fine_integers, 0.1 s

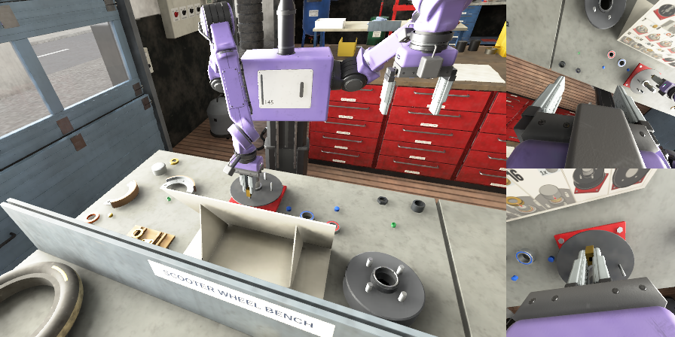R 442 -101 100, 0 0 -100, -23 -97 0, 14. L 508 295 415, 0 0 -100, 0 -100 0, 94. Base. Camera 1104 50 672, -79 -16 -59, -15 99 -7
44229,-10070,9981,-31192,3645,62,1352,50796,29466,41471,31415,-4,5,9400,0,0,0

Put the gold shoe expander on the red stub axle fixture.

44240,-10059,8369,-31189,3638,34,12,50802,29478,41465,31415,-4,-1,9400,8,0,0
